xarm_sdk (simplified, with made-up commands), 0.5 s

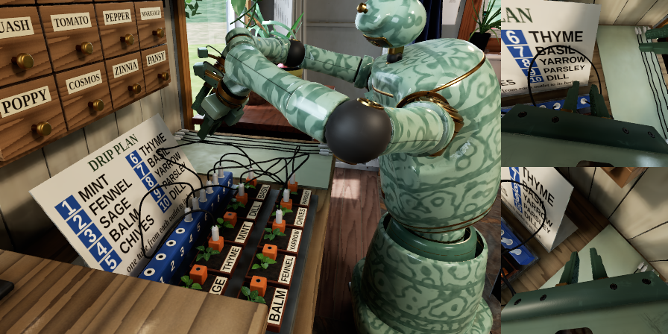R 715 37 170, 54 29 -79, 74 -62 27, 21. L 648 208 166, 53 -31 -79, -46 -89 5, 21. Base. Camera 432 985 463, 13 -89 -44, -99 -14 -1
right.set_servo_cartesian([714.9, 36.9, 169.5, 161.2, -33.3, 60.4])
right.set_gripper_position(165)
left.set_servo_cartesian([648.5, 208.5, 166.4, 176.7, -37.7, -25.2])
left.set_gripper_position(160)
base.move(0.0, 0.0, 0.0)

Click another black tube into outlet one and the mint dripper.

right.set_servo_cartesian([714.5, 37.7, 169.8, 161.1, -33.2, 60.4])
left.set_servo_cartesian([648.0, 209.3, 166.5, 176.6, -37.8, -25.1])
base.move(13.5, -26.3, -1.1)
